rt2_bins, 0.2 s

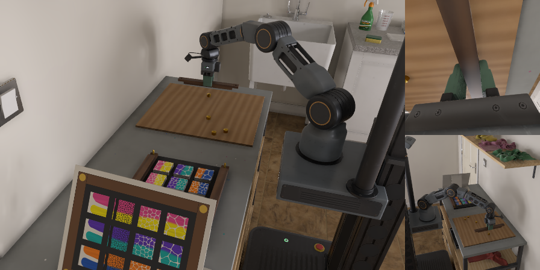R 539 -355 82, 0 0 -100, 4 -100 0, 25. Base. Camera 221 1071 737, 19 -82 -54, -97 -25 4

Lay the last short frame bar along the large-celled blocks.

0 123 165 134 128 128 128 255 128 128 128
